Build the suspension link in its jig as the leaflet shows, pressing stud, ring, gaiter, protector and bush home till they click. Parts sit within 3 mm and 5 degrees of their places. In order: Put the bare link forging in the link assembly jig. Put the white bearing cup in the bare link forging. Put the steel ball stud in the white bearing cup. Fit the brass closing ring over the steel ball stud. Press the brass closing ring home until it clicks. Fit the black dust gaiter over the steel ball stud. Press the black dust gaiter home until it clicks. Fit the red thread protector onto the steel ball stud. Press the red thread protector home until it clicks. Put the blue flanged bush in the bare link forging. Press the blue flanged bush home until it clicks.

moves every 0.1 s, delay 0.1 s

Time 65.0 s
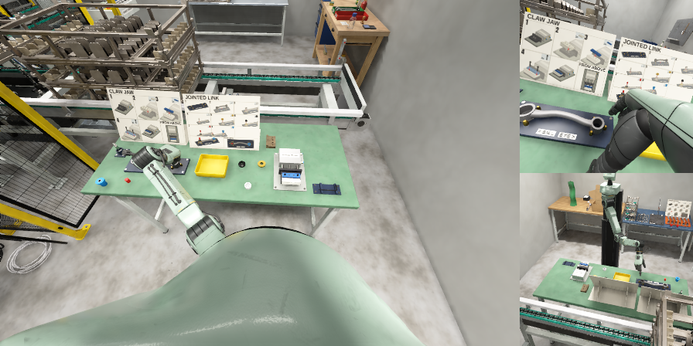C555 R383675385465593508531503595081t520487648i520623649m508553589r487548579e455644290

hold
hold
R500499499
hold
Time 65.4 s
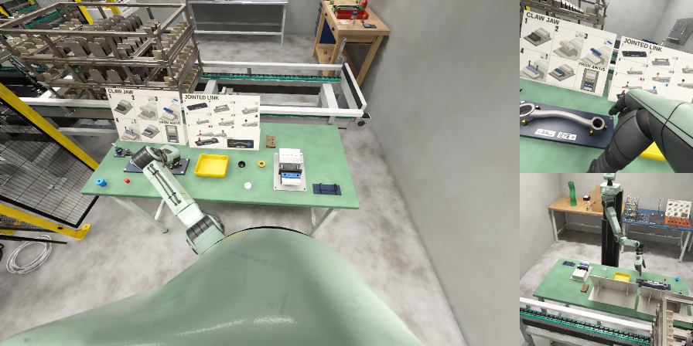C555 R383676384465593508531504595081t520487648i520623649m508553589r487548579e455644288

hold
hold
hold
hold
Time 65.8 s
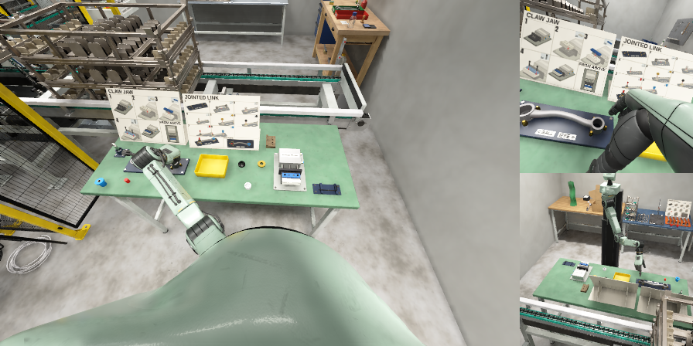C555 R383676384465593508531504595081t520487648i520623649m508553589r487548579e455644288

R507499497t500501501i500498501
R516500496500501500500t500504501i500494501
R526501494500502501500t500508501i500491501
R535501491500502501500t500510501i500490500
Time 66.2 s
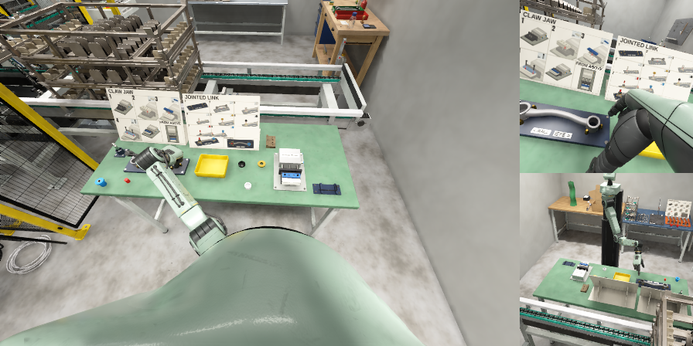C555 R388676383465593509532503595077t520489648i520618650m508553589r487548579e457646287

R543501489501502501500t500510501i500491500
R547500488501502502500t500507500i500491500
R550501487500502502500t500505499i500490500
R551501487500502502500t500503498i500489500
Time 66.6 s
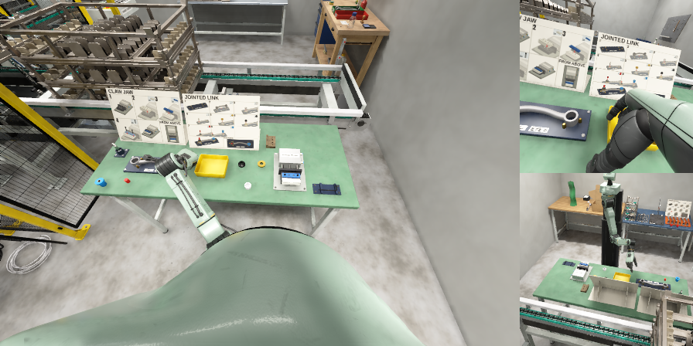C555 R407676378463592511535503594058t520502650i520606650m508553589r487548579e469654280

R551501487501503502500t500506500i500489500
R550501487501503502500t500508500i500490500
R550501487501503501500t500510500i500490500
R551501487501504501500t500510500i500495500
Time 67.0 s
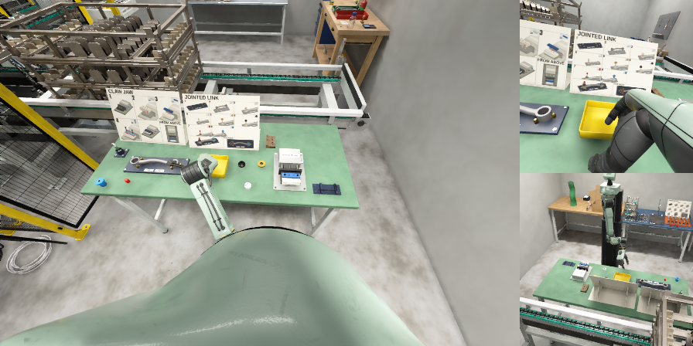C555 R430676372460590514539503592044t520509649i520592650m508553589r487548579e482661269

R551502487501504502500t500510500i500496500
R550502487501505502500t499510500
R549501487502508502500t500500499i500497499
R549500486502511501500t500504499i500493499m500500499r500500499
